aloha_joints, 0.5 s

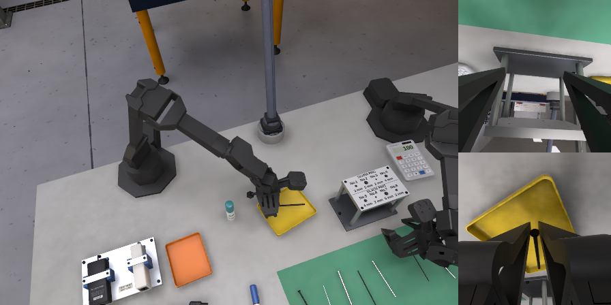R joints 57 21 101 5 45 -29, 301 -75 33, 7 22 -97, -99 14 -4, 9. L joints 22 52 48 24 118 -143, 446 233 65, -69 -11 -71, 19 -98 -3, 66. Camera 687 -226 905, -58 5 -82, 18 98 -7
[0.386, 0.916, 0.835, 0.425, 2.051, -2.488, 1.00, 0.995, 0.360, 1.762, 0.088, 0.794, -0.500, 0.13]

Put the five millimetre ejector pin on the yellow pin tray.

[0.386, 0.916, 0.835, 0.425, 2.051, -2.488, 1.00, 0.994, 0.373, 1.769, 0.090, 0.773, -0.503, 0.00]
